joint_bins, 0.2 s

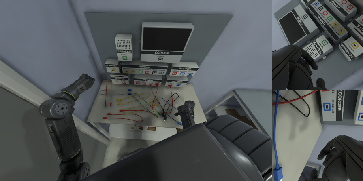R joints -23 7 30 109 -29 -58 3, 264 -543 950, -35 -60 -72, 86 -51 1, 13, tips 14 21 91, 14 57 91, 5 37 63, -8 34 56, -18 33 50. L joints 11 2 -6 129 33 -62 -102, 542 97 1255, 98 6 -17, -6 100 0, 10, tips 14 -23 90, 14 -56 91, 6 -36 62, -8 -33 55, -18 -33 50. Torso joints 931. Base. Head -22 52. Camera 122 -29 1594, 57 -23 -79, -37 -93 0

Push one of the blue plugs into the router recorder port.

134 141 120 97 118 113 177 42 128 128 128 128 128 128 128 128 128 128 128 128 128 128 128 128 128 128 128 128 128 128 33 128 128 128 128 128 128 128 128 128 128 128 128 128 128 128 128 128 128 128 128 128
